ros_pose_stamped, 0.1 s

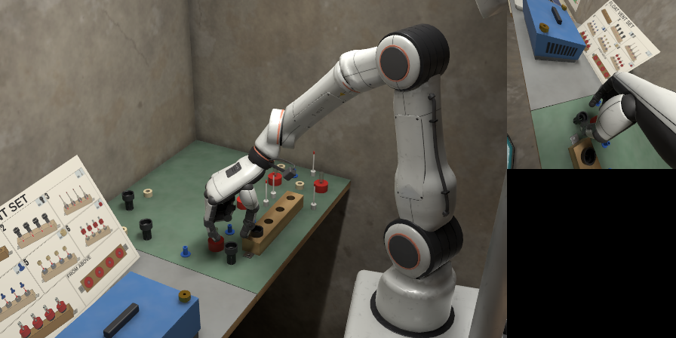R 501 -142 89, 0 1 -100, 89 46 1, 28, tips 21 32 176, 22 101 178, 9 61 105, -14 57 93, -30 55 85. Base. Camera 115 1012 959, 24 -84 -49, -96 -27 -1
pose: {position: {x: 0.5006, y: -0.1424, z: 0.0894}, orientation: {x: 0.517, y: 0.856, z: 0.003, w: 0.001}}
gripper: {position: 0.0275}
thumb: {thumb_x: 0.0213, thumb_y: 0.0323, thumb_z: 0.1765}
index: {index_x: 0.0217, index_y: 0.1008, index_z: 0.1780}
middle: {middle_x: 0.0089, middle_y: 0.0614, middle_z: 0.1047}
ring: {ring_x: -0.0142, ring_y: 0.0574, ring_z: 0.0934}
little: {little_x: -0.0303, little_y: 0.0552, little_z: 0.0846}
base: {forward: 0.0000, left: 0.0000, turn_left: 0.000}

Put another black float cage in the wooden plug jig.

pose: {position: {x: 0.5001, y: -0.1427, z: 0.0839}, orientation: {x: 0.518, y: 0.856, z: 0.003, w: 0.001}}
gripper: {position: 0.0277}
thumb: {thumb_x: 0.0214, thumb_y: 0.0322, thumb_z: 0.1765}
index: {index_x: 0.0215, index_y: 0.0999, index_z: 0.1779}
middle: {middle_x: 0.0087, middle_y: 0.0616, middle_z: 0.1050}
ring: {ring_x: -0.0143, ring_y: 0.0576, ring_z: 0.0933}
little: {little_x: -0.0299, little_y: 0.0551, little_z: 0.0847}
base: {forward: 0.0002, left: 0.0000, turn_left: 0.000}
